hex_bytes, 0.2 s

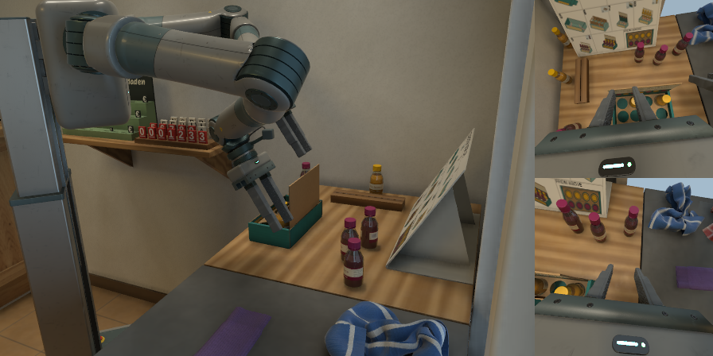R 17 442 985, 47 85 -25, -47 0 -88, 50. L 90 336 1238, 49 84 -23, -42 0 -91, 40. Base. Camera 561, -1 32 95, 100 4 0

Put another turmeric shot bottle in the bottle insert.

8008008008008008009C88A75C38698AC841717A9C800800800
